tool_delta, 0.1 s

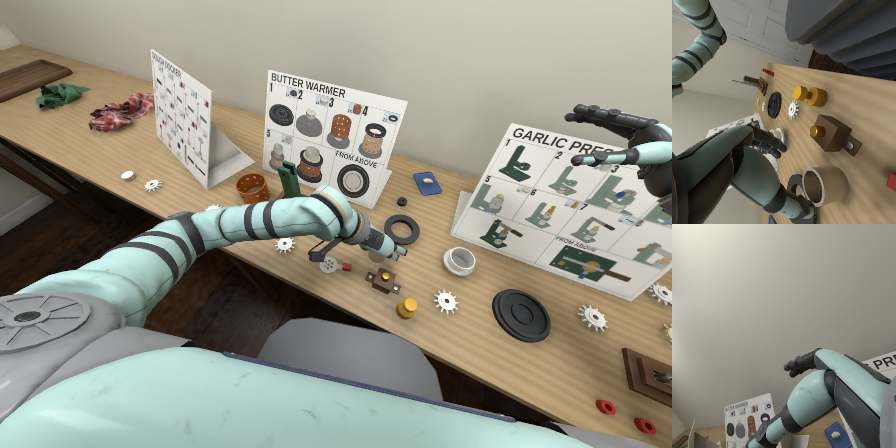R 329 187 269, -90 10 43, 42 -11 90, 81, tips 13 -10 103, 18 89 104, 3 90 105. L 96 458 241, 20 89 42, -90 0 43, 66, tips 12 0 105, 17 -78 106, 4 -78 105. Base. Camera 1457, -1 83 56, 100 1 0

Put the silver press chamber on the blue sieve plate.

R500500500 L500501515500500500497t500498500m500501500 B500500500
